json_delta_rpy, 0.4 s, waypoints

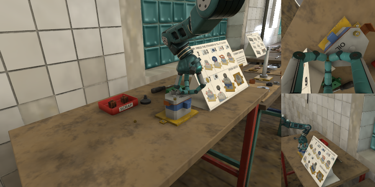R 516 -172 89, 0 0 -100, 94 34 0, 7, tips 0 -13 135, 10 6 135, -10 6 135. Base. Camera 67 351 346, 79 -51 -34, -56 -82 -8

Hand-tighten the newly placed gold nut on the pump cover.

{"arm": {"position": {"x": -0.6, "y": 0.4, "z": 0.4}, "rotation": {"roll": 0.3, "pitch": -0.1, "yaw": 45.0}, "grip": 0.09, "thumb": {"thumb_x": 0.0, "thumb_y": -3.6, "thumb_z": 0.1}, "index": {"index_x": 2.6, "index_y": 1.4, "index_z": 0.2}, "middle": {"middle_x": -2.9, "middle_y": 1.5, "middle_z": 0.0}}, "base": {"forward": 0.2, "left": 0.0, "turn_left": 0.0}}
